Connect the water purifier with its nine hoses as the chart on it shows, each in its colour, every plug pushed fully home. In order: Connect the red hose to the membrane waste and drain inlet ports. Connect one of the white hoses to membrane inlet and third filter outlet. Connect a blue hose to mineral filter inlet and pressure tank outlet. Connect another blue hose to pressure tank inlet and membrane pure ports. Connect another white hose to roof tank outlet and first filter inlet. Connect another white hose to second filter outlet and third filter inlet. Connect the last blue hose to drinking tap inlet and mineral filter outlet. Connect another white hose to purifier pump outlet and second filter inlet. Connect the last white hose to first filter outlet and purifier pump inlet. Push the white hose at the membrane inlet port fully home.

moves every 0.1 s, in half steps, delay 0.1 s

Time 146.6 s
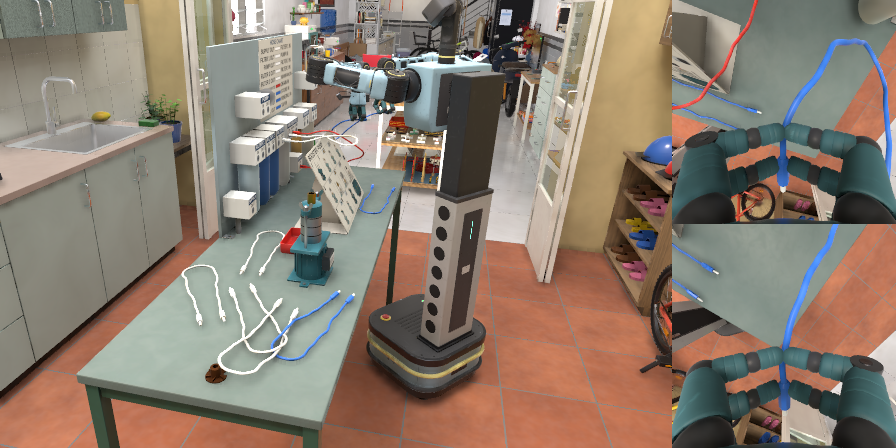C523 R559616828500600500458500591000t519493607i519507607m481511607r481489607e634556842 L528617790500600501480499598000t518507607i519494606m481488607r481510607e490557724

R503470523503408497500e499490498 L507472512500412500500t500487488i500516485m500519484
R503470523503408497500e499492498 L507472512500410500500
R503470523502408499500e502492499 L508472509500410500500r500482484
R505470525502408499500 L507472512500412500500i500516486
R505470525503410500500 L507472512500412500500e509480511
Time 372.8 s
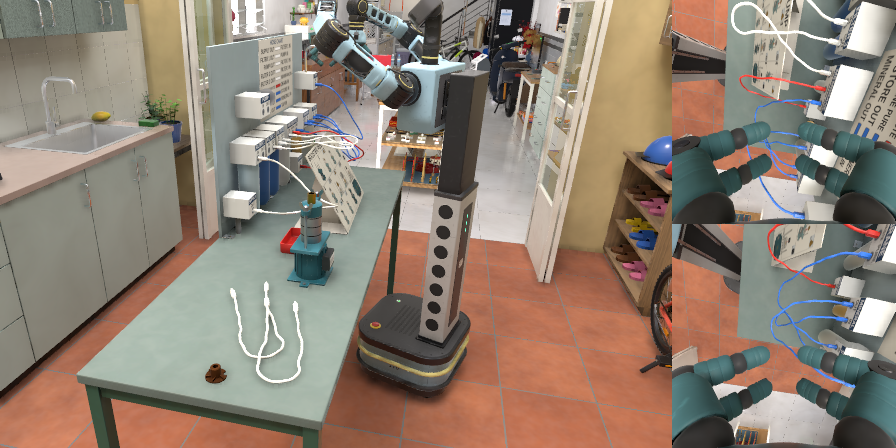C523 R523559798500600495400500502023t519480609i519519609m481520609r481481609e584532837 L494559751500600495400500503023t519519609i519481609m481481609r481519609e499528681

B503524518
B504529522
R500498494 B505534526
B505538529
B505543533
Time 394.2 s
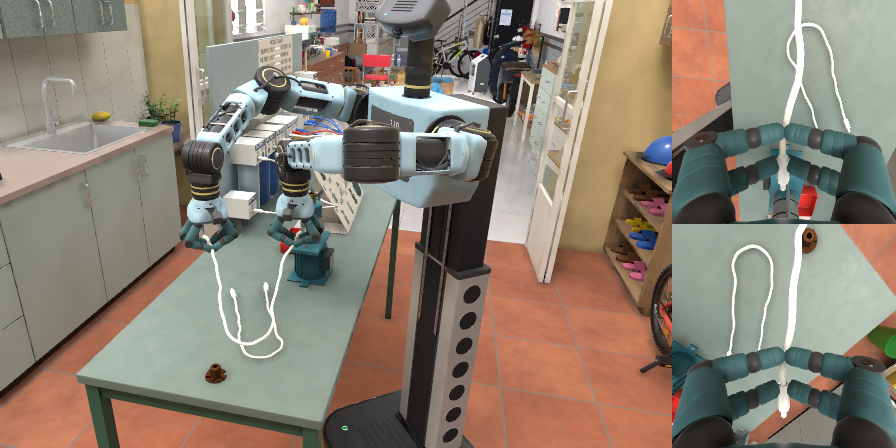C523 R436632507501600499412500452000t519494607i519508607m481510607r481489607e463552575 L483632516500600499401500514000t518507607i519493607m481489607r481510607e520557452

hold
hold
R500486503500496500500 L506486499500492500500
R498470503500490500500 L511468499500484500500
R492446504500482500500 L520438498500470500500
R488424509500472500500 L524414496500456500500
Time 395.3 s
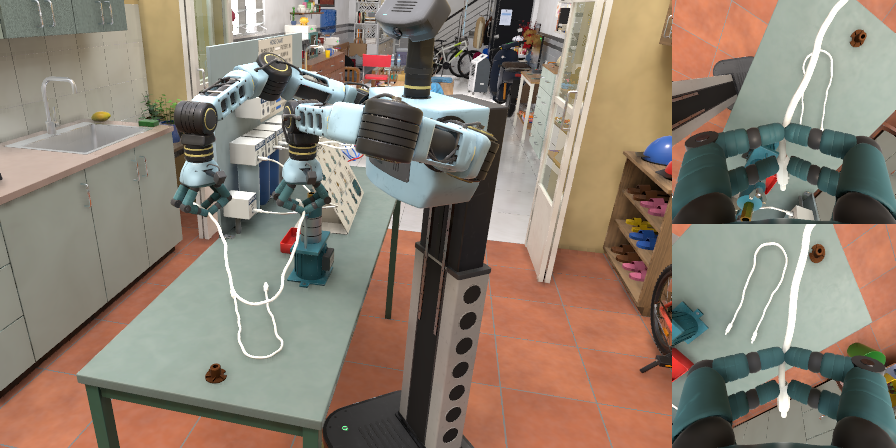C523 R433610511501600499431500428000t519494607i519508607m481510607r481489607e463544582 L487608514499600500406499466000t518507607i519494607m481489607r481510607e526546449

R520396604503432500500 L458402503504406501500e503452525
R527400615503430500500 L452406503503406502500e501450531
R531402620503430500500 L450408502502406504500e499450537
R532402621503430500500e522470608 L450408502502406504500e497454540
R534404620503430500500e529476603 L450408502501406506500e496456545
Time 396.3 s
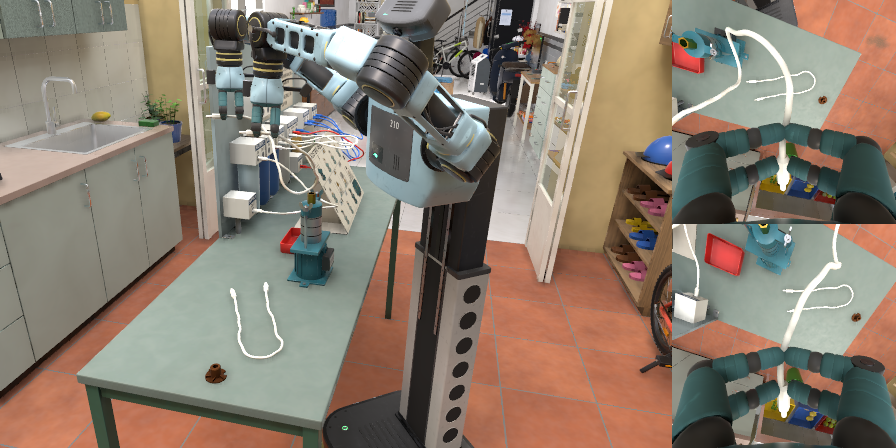C523 R443566559499600499527499404000t519494607i519507607m481510607r481489607e471531629 L466566514494600499520500402000t518507606i519494606m481489607r481510607e527525467

R513464543501474498500e510502523 L481464498499464504500
R508480522501486498500 L491480498500480503500
hold
R504496501503498500500
hold
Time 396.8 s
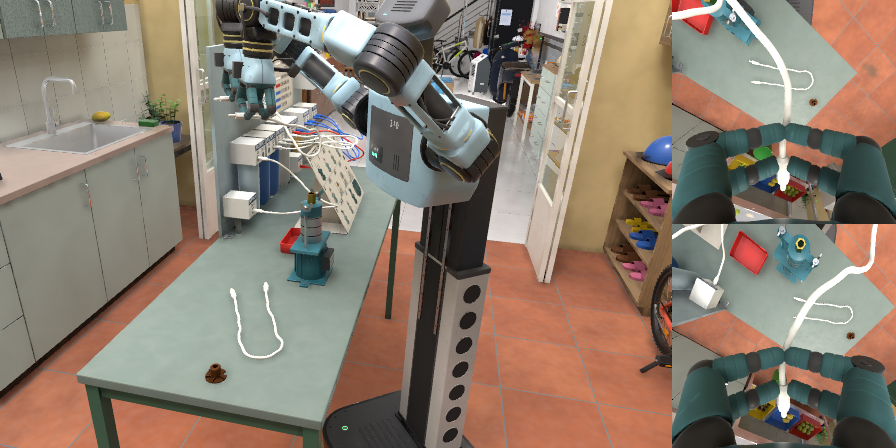C523 R445560566500600499541499409000t519494607i519507607m481510607r481489607e472531633 L462561514493600497541500409000t518507606i519494606m481489607r481510607e526523471

hold
hold
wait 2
R507500498 L504498498
hold
hold
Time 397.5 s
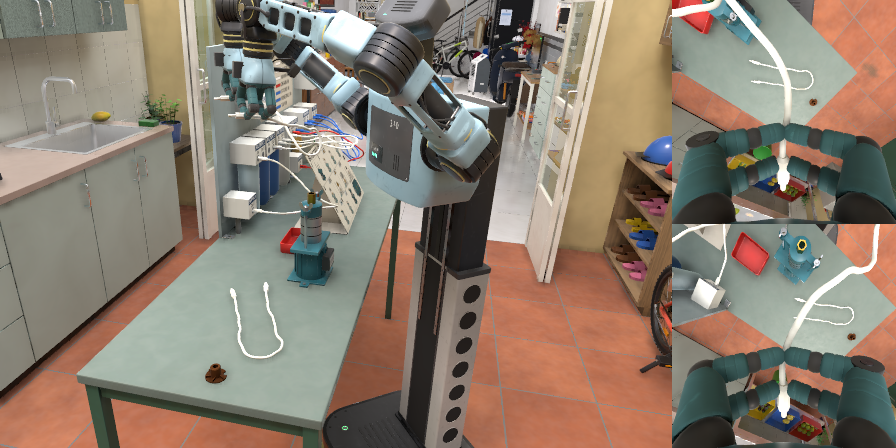C523 R445560566500600500541500409000t519494607i519507607m481510607r481489607e472531632 L462561514493600497541500409000t518507606i519494606m481489607r481510607e526523471

L504500498
L504500498
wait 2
B499498499
B497493494
B493485487
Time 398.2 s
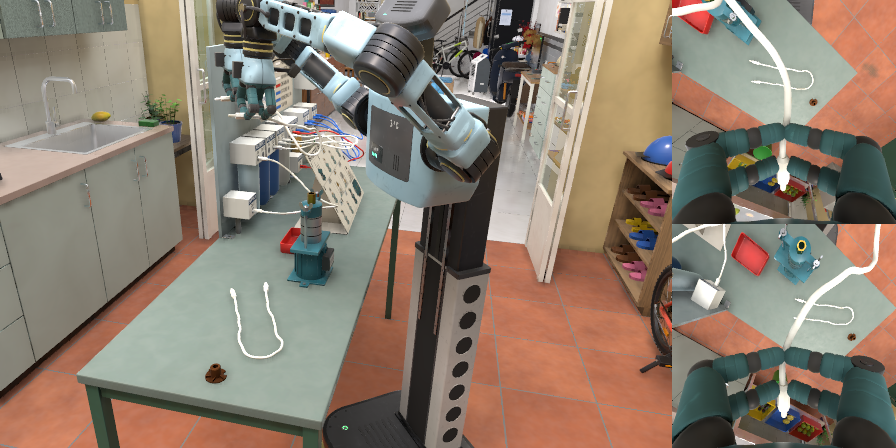C523 R445560567500600501541500409000t519494607i519507607m481510607r481489607e473531634 L462561515493600498540501408000t518507606i519494607m481489607r481510607e526523472

B489477481
B485469475
B482462469
B479456464
B476451459
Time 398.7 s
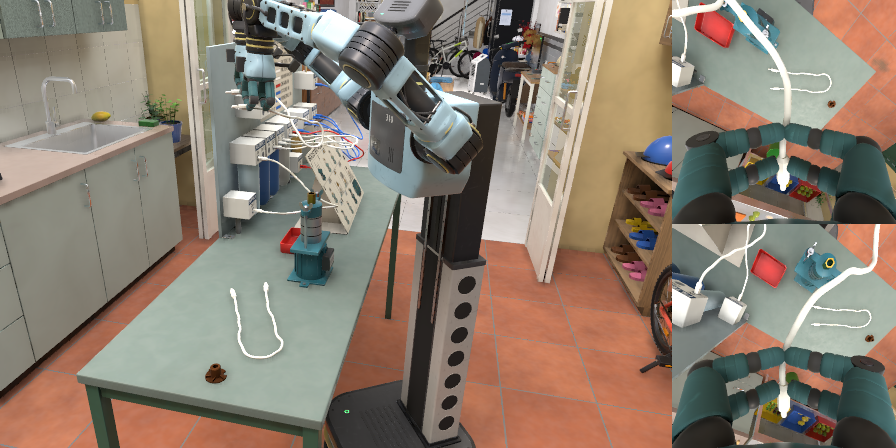C523 R447560595500600500533500405000t519494607i519507607m481510607r481489607e480531655 L459561542492600498532501405000t518507606i519494607m481489607r481510607e520523489

B474447456
B472444453
B471442452
Ri500482483 B470441451
B470441450
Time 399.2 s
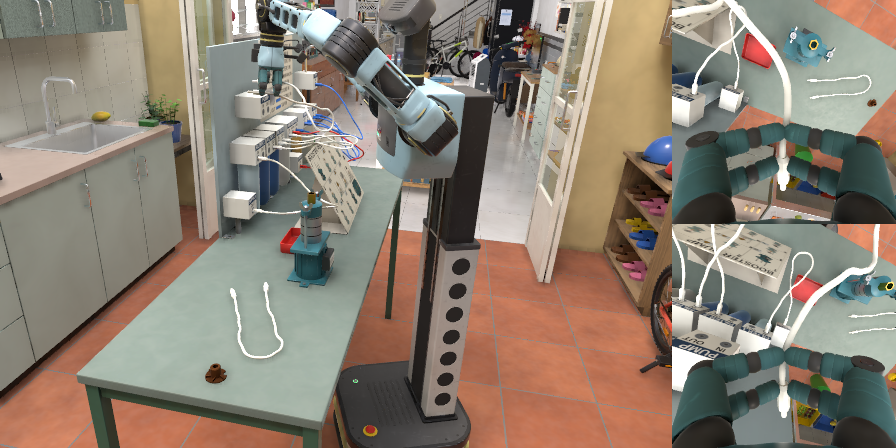C523 R458560648500600500516500401000t519494607i519507607m481510607r481489607e500531700 L461561593492600499515500401000t518507607i519494607m481489607r481510607e512523530

B471442451
B473444454
B474448457
L502500492500500500500 B476452460
B479457464
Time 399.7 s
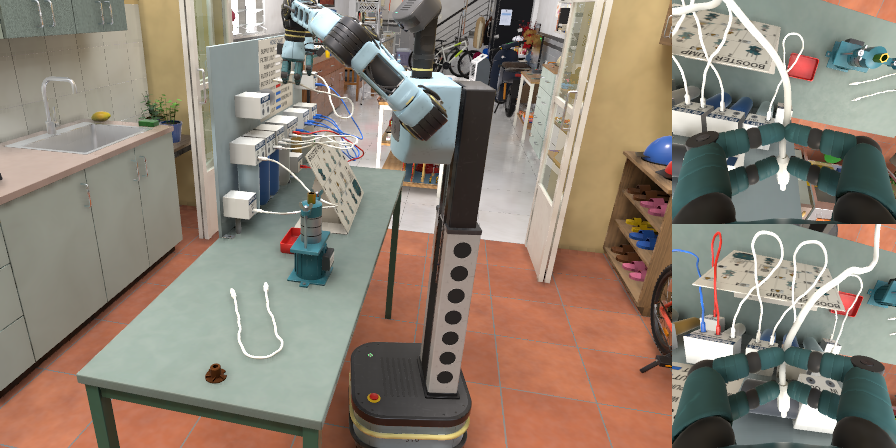C523 R479561699500600500498500400000t519494607i519507607m481510607r481489607e529531743 L472561645492600500497500400000t518507607i519494607m481489607r481510607e511523573

B482463469
B486470475
B490477481
B493485488
B497493495
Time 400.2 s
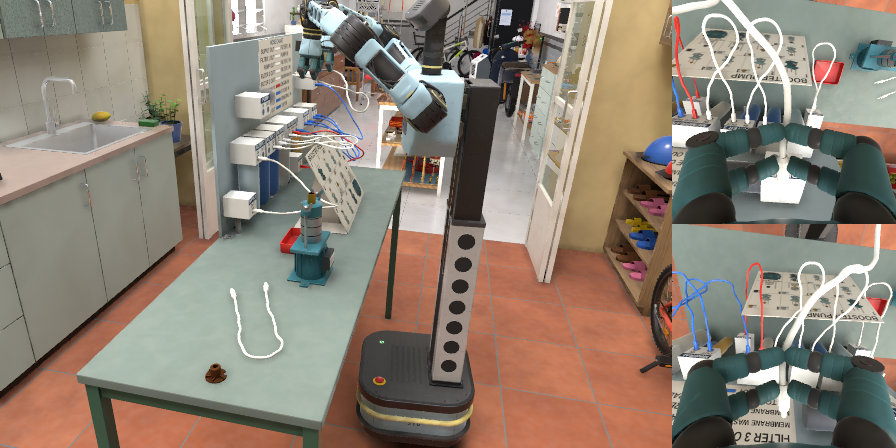C523 R494560725500600500488500401000t519494607i519507607m481510607r481489607e550531766 L482561672492600501488500401000t518507607i519494607m481489607r481510607e514523600

hold
hold
hold
Lt500488490
hold
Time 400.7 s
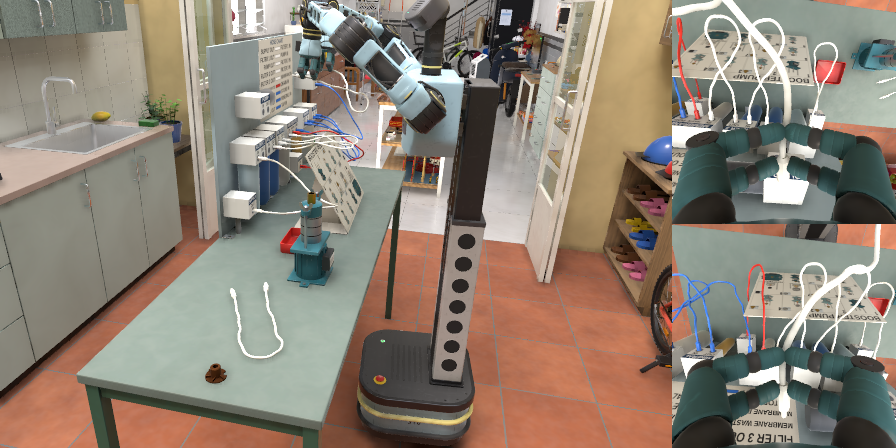C523 R494560725500600500488500401000t519494607i519507607m481510607r481489607e552531768 L482561672492600501487500401000t518507607i519494607m481489607r481510607e514523602

hold
hold
hold
hold
hold
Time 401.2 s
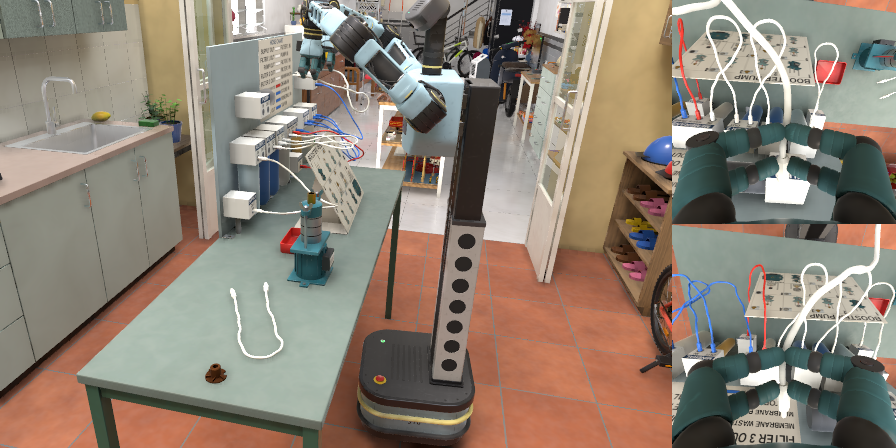C523 R495560726500600500488500401000t519494607i519507607m481510607r481489607e553531769 L482561673492600501487500401000t518507607i519494607m481489607r481510607e514523602

hold
R504512498500502500500 L501512494
R502530496 L497530490500502500500
R503560494500506500500 L492558481500504500500
R501582494500508500500 L485582474500506500500
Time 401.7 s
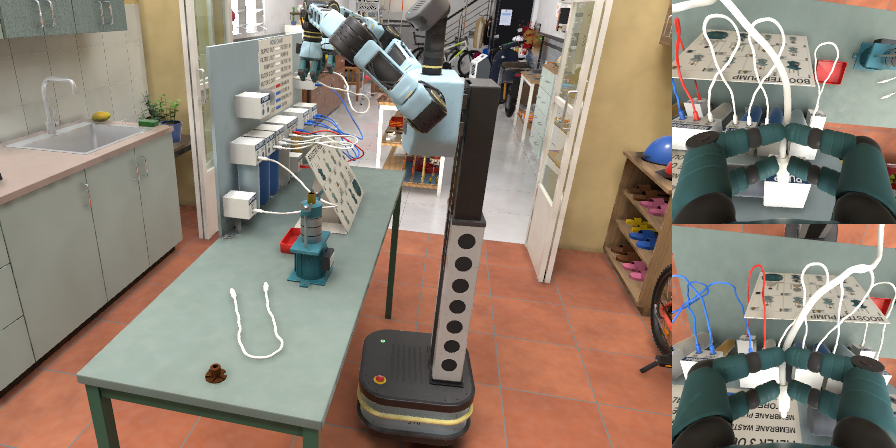C523 R495564726500600500487500401000t519494607i519507607m481510607r481489607e553532769 L482564672492600501487500401000t518507607i519494607m481489607r481510607e514523601

R503596494500510500500e502530520 L480610465500506500500e474536459
R503598494500510500500e502528518 L476632461500508500500e473544457
R503582494500510500500 L476646461500510500500e472550461
R502560496 L474648465500510500500e471556469
R502534496 L470644480500508500500e469558492
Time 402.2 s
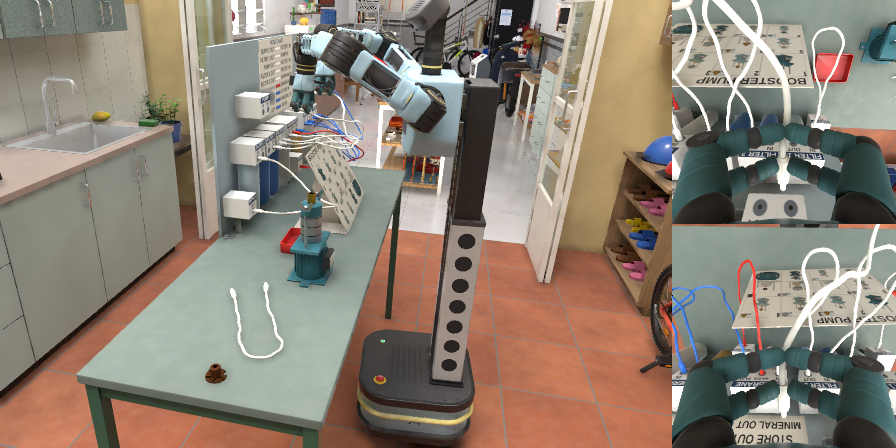C523 R495583725500600501480501402000t519494607i519507607m481510607r481489607e553538773 L477590665492600501481500402000t518507607i519494607m481489607r481510607e508531593

L466638500500506500500e468560516
L463624528e469560545
L458608548500504502500e473558563
L461586556
L470566555
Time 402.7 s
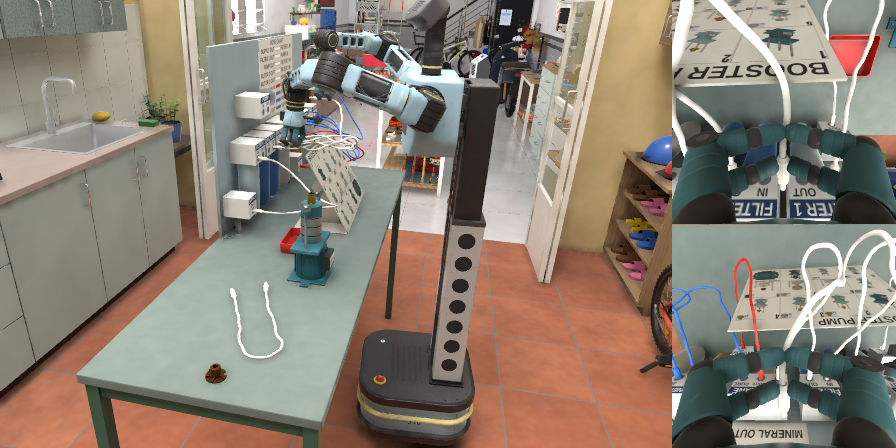C523 R494586725500600501479501402000t519494607i519507607m481510607r481489607e553539774 L468617669493600501477500403000t518507607i519494607m481489607r481510607e502544597

R504498498 L479542540
L487524525
hold
L500502504
hold
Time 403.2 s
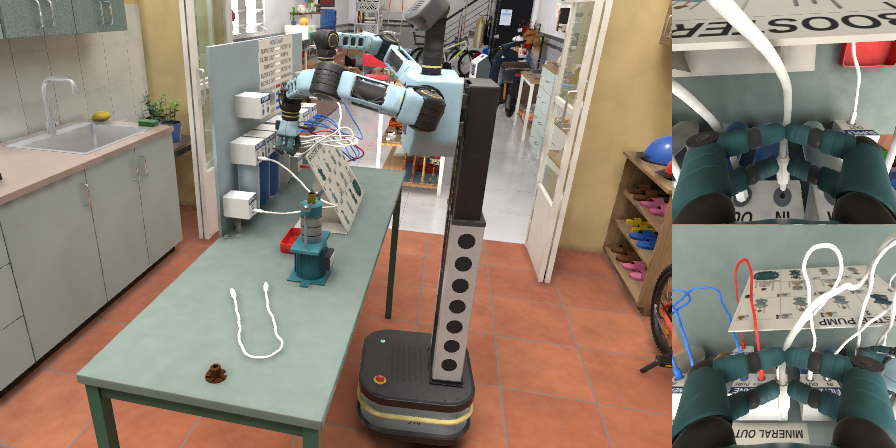C523 R495586725500600500479500402000t519494607i519507607m481510607r481489607e553539774 L464625676493600501477500403000t518507607i519494607m481489607r481510607e500551607

hold
hold
hold
hold
hold
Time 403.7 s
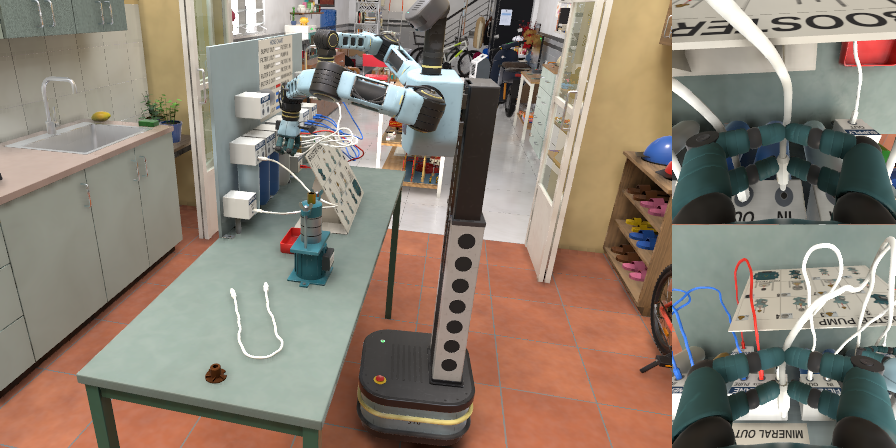C523 R495586725500600500479500402000t519494607i519507607m481510607r481489607e553539774 L464625676492600502477500403000t518507607i519494607m481489607r481510607e500551608

L498498498502498500500
L492498499
L486498500
L480500502
L475500503
L475498503
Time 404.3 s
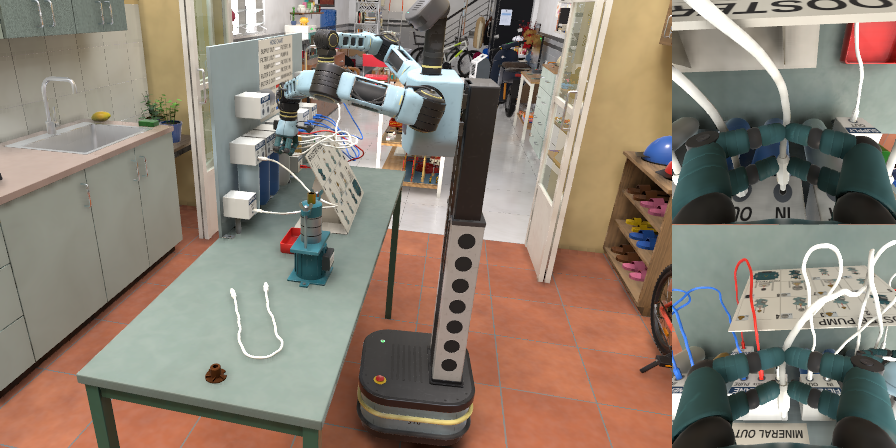C523 R495586725500600500479500402000t519494607i519507607m481510607r481489607e553539774 L462625677493600502478500402000t518507607i519494606m481489607r481510607e500552608

L477498503
L480498502
hold
L486498500
L486500500
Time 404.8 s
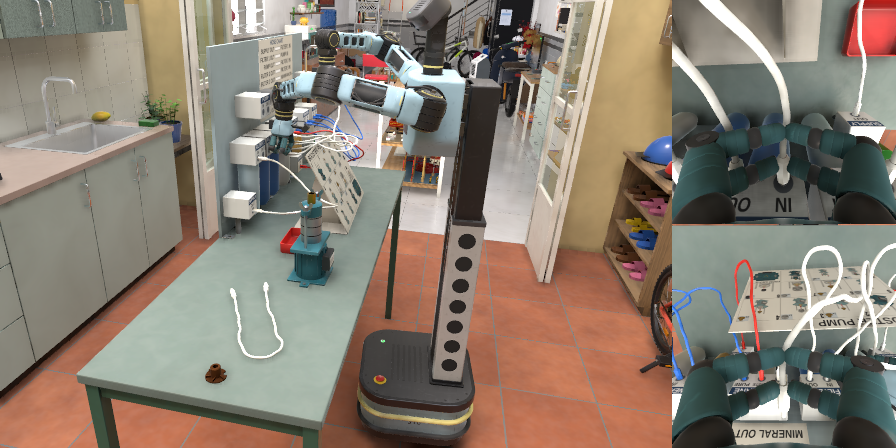C523 R495586725500600500479500402000t519494607i519507607m481510607r481489607e553539774 L459625677492600502478500403000t518507607i519494606m481489607r481510607e500554611

L486500500
L484500500
L484500500
L488500501m500519484
L486500500
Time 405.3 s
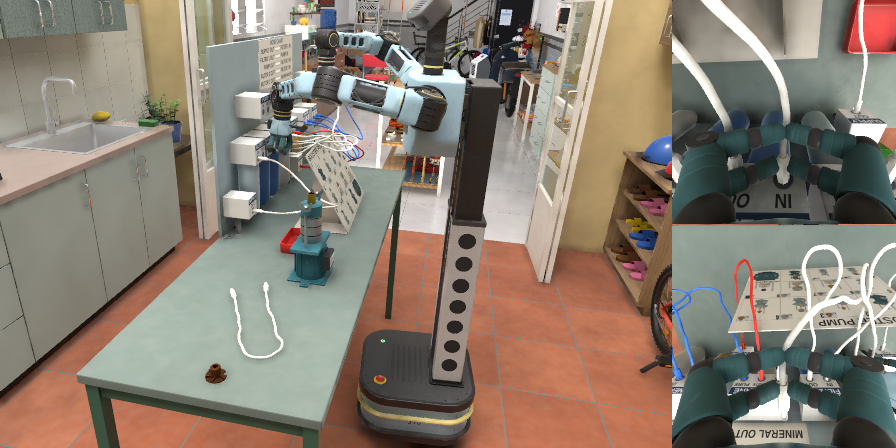C523 R495586725500600500479500402000t519494607i519507607m481510607r481489607e553539774 L457625678492600502478500403000t518507607i519494606m481489607r481510607e500555612

hold
hold
L484500500
hold
hold
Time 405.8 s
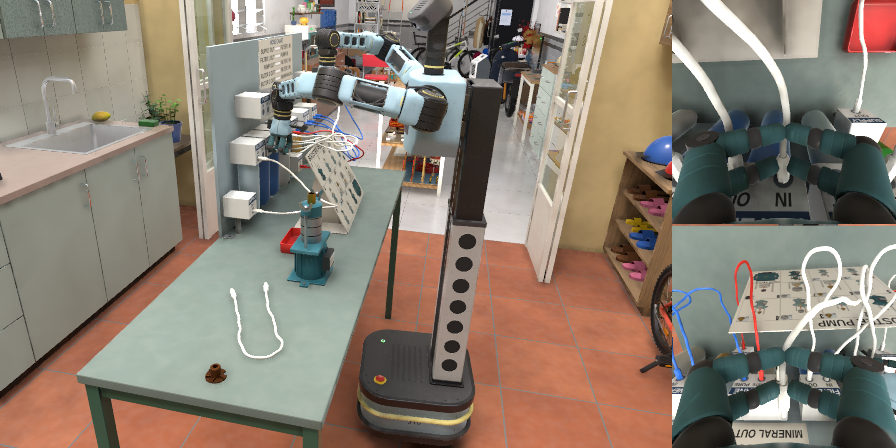C523 R496586725500600501479500402000t519494607i519507607m481510607r481489607e553539774 L457624678492600502478500403000t518507607i519494606m481489607r481510607e500555612

L492502499
L500502496t500491492i500513488m500516487r500485488
L502502496t500500497i500502496m500506495r500495495
Lt500509501i500490502m500495501r500506501
Lt500511502i500487503m500492502r500509502
L502500496t500511503i500486504m500492503r500509503
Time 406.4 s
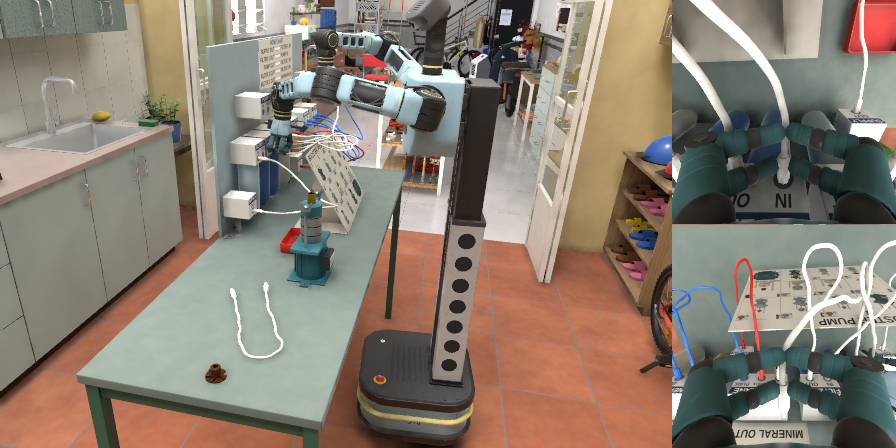C523 R494586725500600500479500402000t519494607i519507607m481510607r481489607e552539774 L457625678492600502478501403002t518510607i519492606m481488607r481512607e499554611

L509494495t500505501i500489503m500494502r500506502
L515486492i500496501m500498501r500502501
L526472481i500501500
L536462468m500501500
R501498494 L550452447
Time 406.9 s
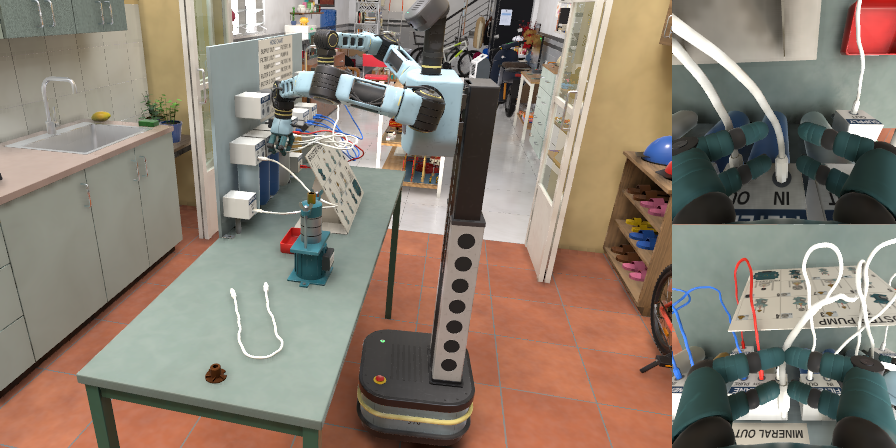C523 R495586725500600500479500402000t519494607i519507607m481510607r481489607e553539774 L460622676492600502478500403023t518519609i519480610m481480609r481520609e500551607

R499498488500502500500 L558444428e513450417
R493494471 L559444404e522452398
R487490452 L554448383498500498500e529460385
R477484423 L541460368e536478375
R467480398 L528472356e543494374
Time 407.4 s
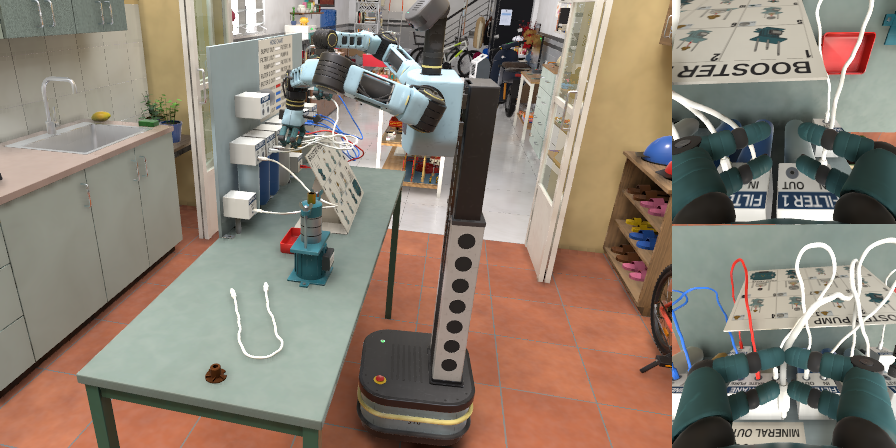C523 R493585722500600500478500402000t519494607i519507607m481510607r481489607e550538772 L470612661491600503478500403022t518519609i519481609m481481609r481520609e503543590

R460476375 L515484351e550506377
R454474358 L507492350e556514384
R453472350498500502500 L501494365e556518400
R451474349 L501496383e549520421
R449486367 L502498414
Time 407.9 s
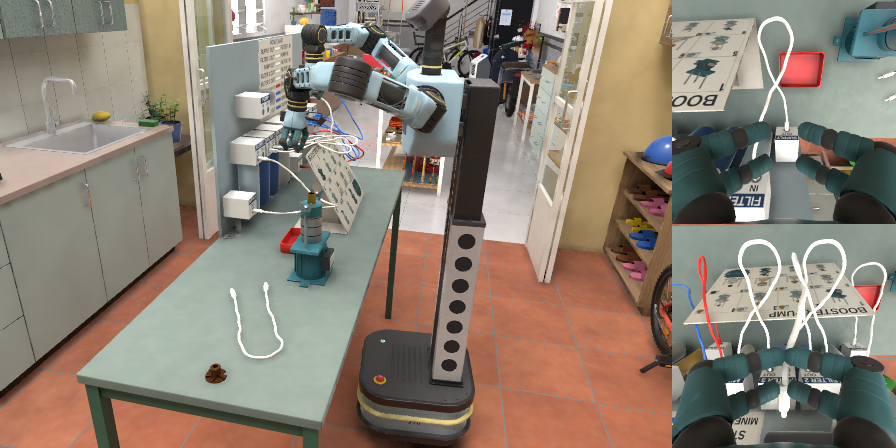C523 R484580696501600501478501402000t519494607i519507607m481510607r481489607e535530752 L472608631491600503478501403022t518519609i519481609m481481609r481520609e514544563

R444500391 L503498442
R440522427 L501498470
R438536459 L501498488
R445546492
R452546511e480528482
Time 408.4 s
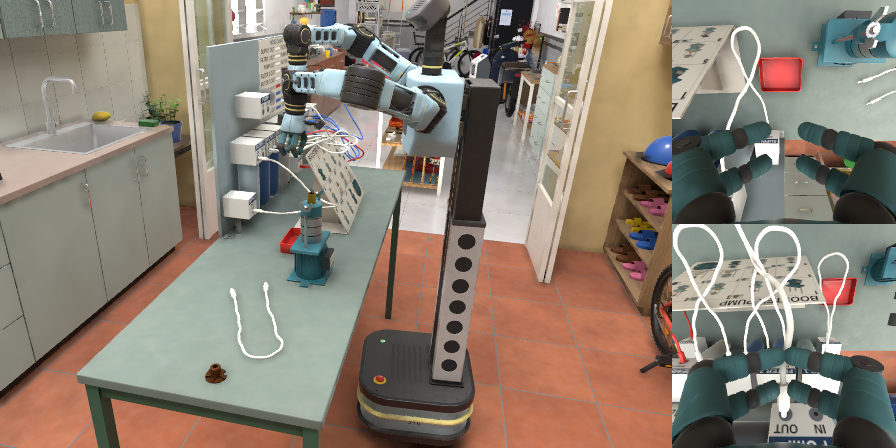C523 R472581674501600501478501402000t519494607i519507607m481510607r481489607e524532730 L472608618492600502478500403022t518519609i519481609m481481609r481520609e520546555

R468536516e489520493
R480524514e493512495
hold
R497504506
R502502504
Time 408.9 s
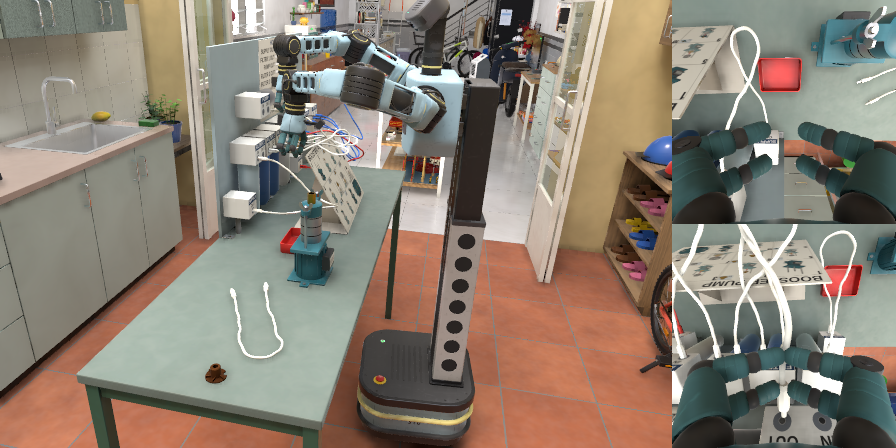C523 R464589676500600500478500402000t519494607i519507607m481510607r481489607e521536728 L472608618492600502478500403022t518519609i519481609m481481609r481520609e520546554

hold
hold
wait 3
R504498504 L504498504
hold
hold
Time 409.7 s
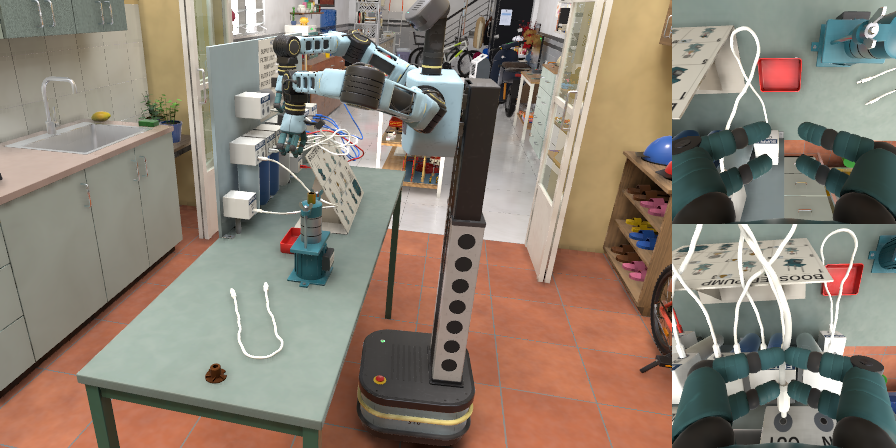C523 R464589676500600500478500402000t519494607i519507607m481510607r481489607e521536728 L472608618492600502478500402022t518519609i519481609m481481609r481520609e520546555

R504498504
hold
L502498502
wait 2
R508500501
R512498499
R512498499
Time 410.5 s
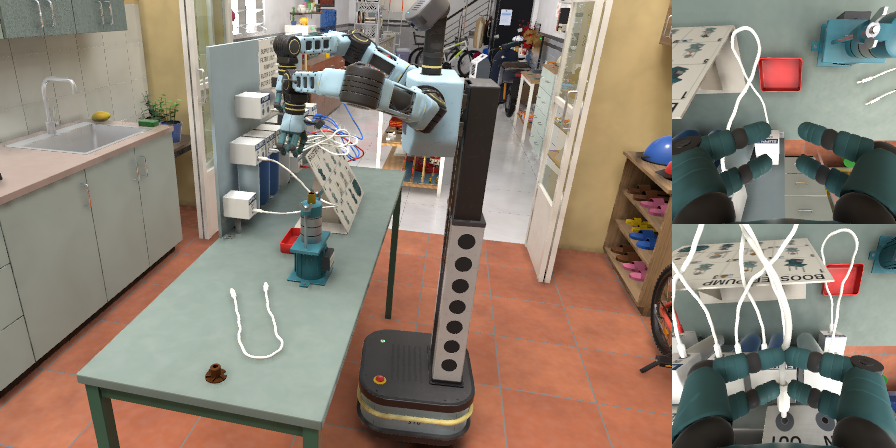C523 R464589676500600500478500402000t519494607i519507607m481510607r481489607e521536729 L472608619492600502478500403022t518519609i519481609m481481609r481520609e520546555

hold
hold
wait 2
R500500502
R494500501498502500500
R488500503
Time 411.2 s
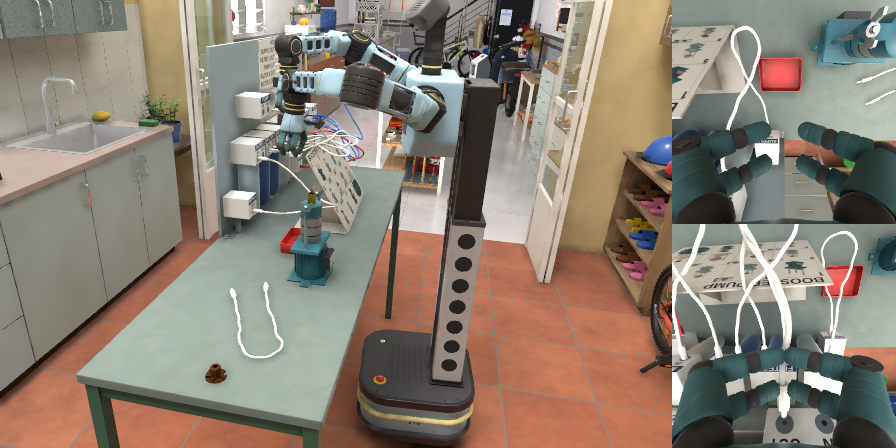C523 R465589676500600500478500402000t519494607i519507607m481510607r481489607e521536729 L472608619492600502478500402022t518519609i519481609m481481609r481520609e520546555

R481500506
R479498508
R477498507
R479498506
R479500508
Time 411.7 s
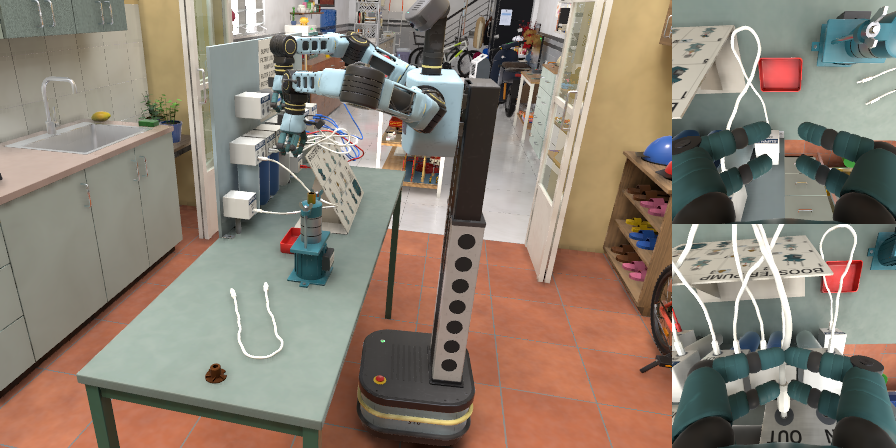C523 R461589677501600499477499403000t519494607i519507607m481510607r481489607e520538727 L472608619492600502478500402022t518519609i519481609m481481609r481520609e520546555

R481502508
R485502506
R487500507
R485500508
R485502508
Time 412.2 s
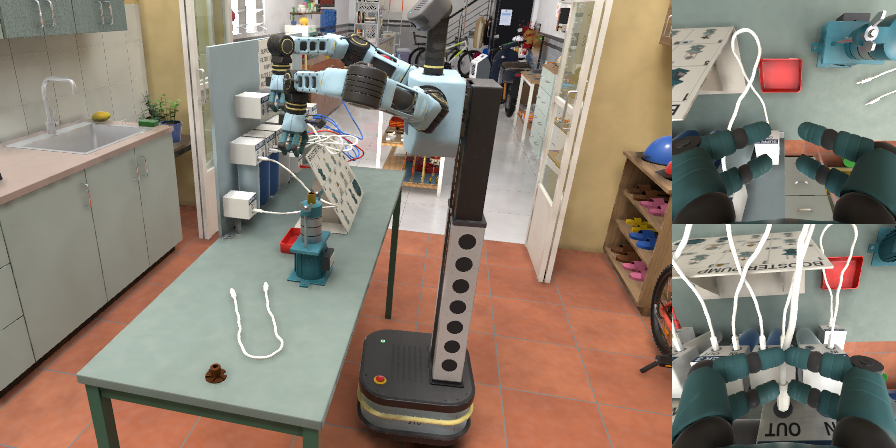C523 R459588677500600499477499403000t519494606i519507607m481510607r481489607e519539724 L473608618492600502478500403022t518519609i519481609m481481609r481520609e520546555

R485502508500500498500
R489500507
R487500507
R485500506
hold
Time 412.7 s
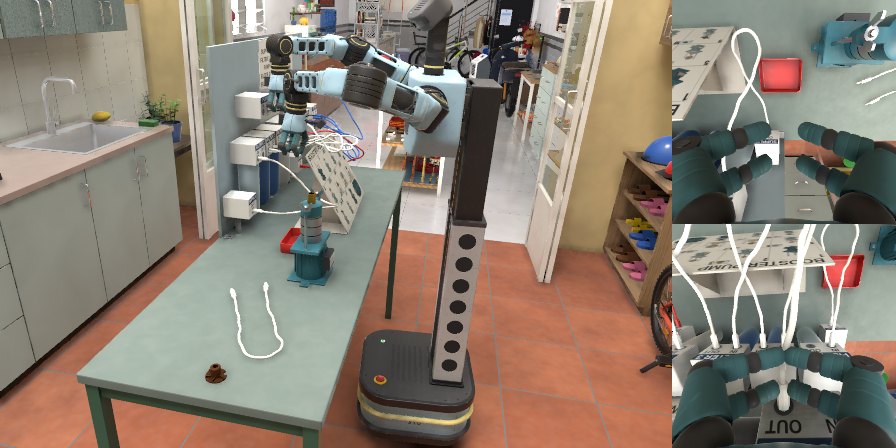C523 R458589677500600500478500403000t519494606i519507607m481510607r481488607e518540723 L473608618492600502478500403022t518519609i519481609m481481609r481520609e520546555

hold
R483502506
hold
hold
hold
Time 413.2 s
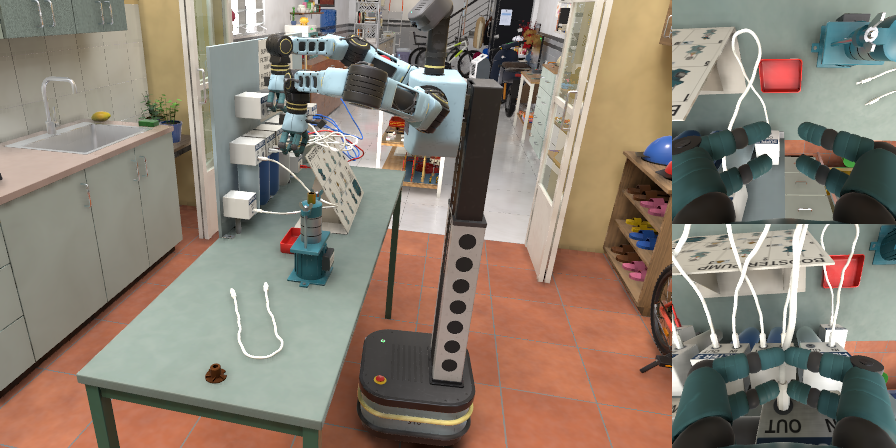C523 R458589677500600500478500403000t519494606i519507607m481510607r481488607e518540723 L473607619492600502478500403022t518519609i519481609m481481609r481520609e520546555

hold
R498502504t500510492i500484485m500484485r500518485
R502502504t500502497i500493493m500492493r500510493
R501502506t500492502i500506500m500504500r500498500
Rt500487503i500512502m500509502r500493502
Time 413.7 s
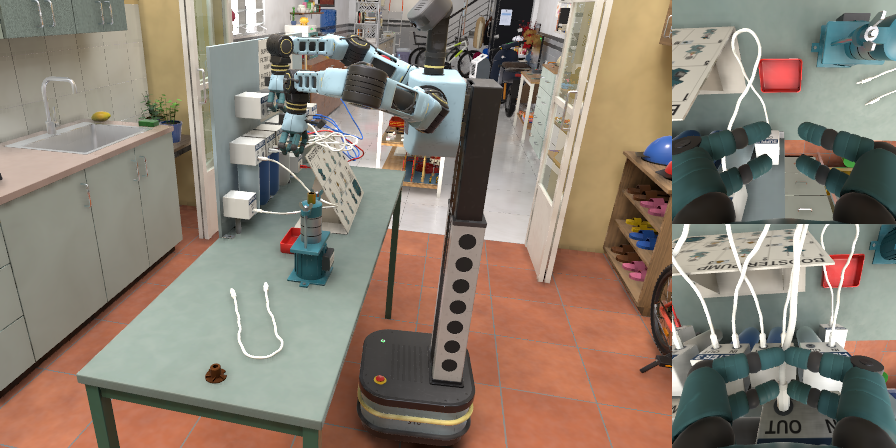C523 R458589677500600500477500403000t519494607i519507607m481510607r481488607e519540724 L473608618492600502478500403022t518519609i519481609m481481609r481520609e520546555

Rt500487503i500512502m500509502r500492502
R506498501t500493501i500508501m500508502r500493502
R514490500t500498500m500503501r500497501
R523480497
R540466488t500501500m500499500
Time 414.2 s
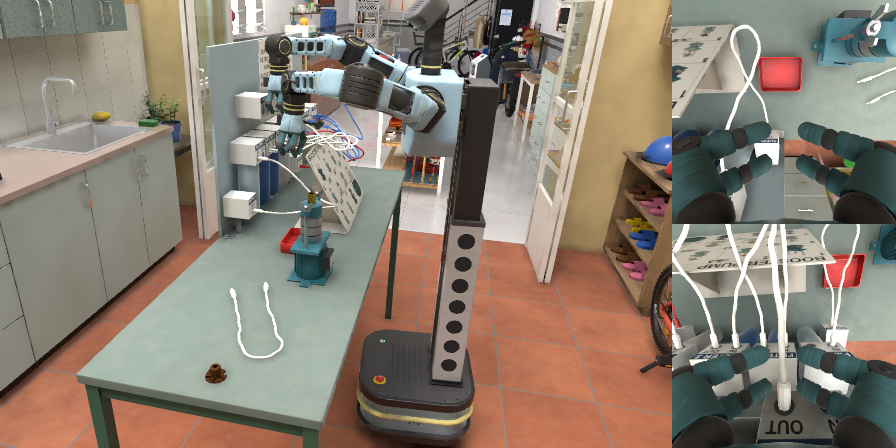C523 R458589678501600500477500403023t519480609i519519609m481520609r481480609e519539725 L472608619492600502478500402022t518519609i519481609m481481609r481520609e520546555

R559456479
R574448470r500501500e523462513 L502500502
R580446467e525460509
R572456470e522466504
R557468476500498498500i500499500
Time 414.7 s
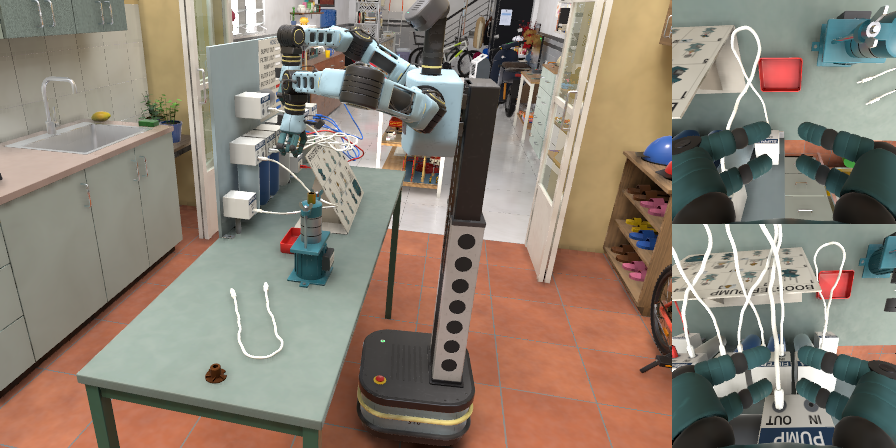C523 R470580673500600500477500403023t519481609i519520609m481519609r481481609e523533728 L472608619492600502478500403022t518519609i519481609m481481609r481520609e520546555

R536480486
hold
hold
hold
hold
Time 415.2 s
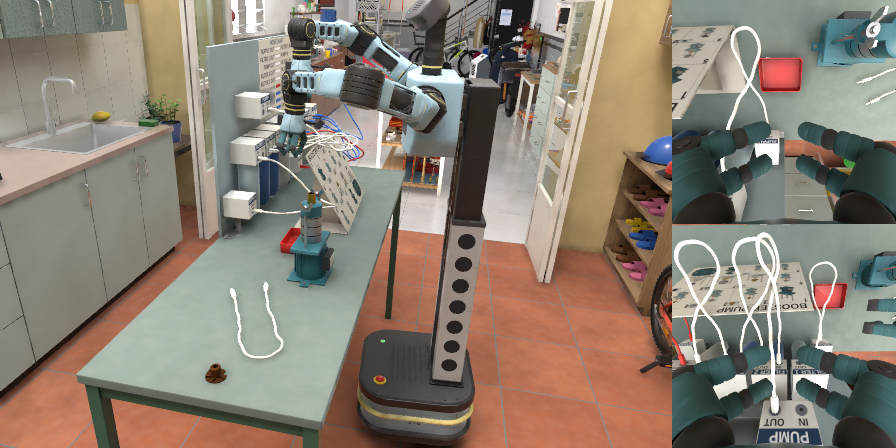C523 R477576669501600500478500402022t519481609i519519609m481519609r481481609e525529728 L472608619492600502478500403022t518519609i519481609m481481609r481520609e520546555

hold
R512496499500508500500 L508486501500504500500
R520492500500518500500 L514470500500508500500
R532488504500532500500 L525446497500516500500
R543484513500544500500 L534424498500524500500
